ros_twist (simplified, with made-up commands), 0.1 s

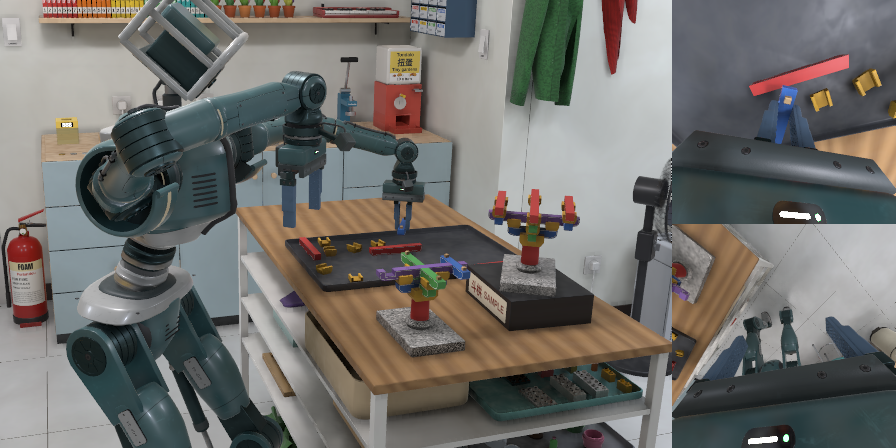R 378 -175 1143, 0 0 -100, 0 -100 0, 110. L 346 670 874, 0 0 -100, -99 -13 0, 17. Base. Camera 885 -1493 1551, -31 91 -29, 95 33 2

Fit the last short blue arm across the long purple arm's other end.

right_twist: {linear: {x: 0.000, y: 0.000, z: 0.000}, angular: {x: 0.00, y: 0.00, z: 0.00}}
right_gripper: {position: 0.110}
left_twist: {linear: {x: 0.047, y: -0.213, z: 0.067}, angular: {x: 0.01, y: -0.02, z: 0.22}}
left_gripper: {position: 0.013}
cmd_vel: {linear: {x: 0.000, y: 0.000}, angular: {z: 0.00}}
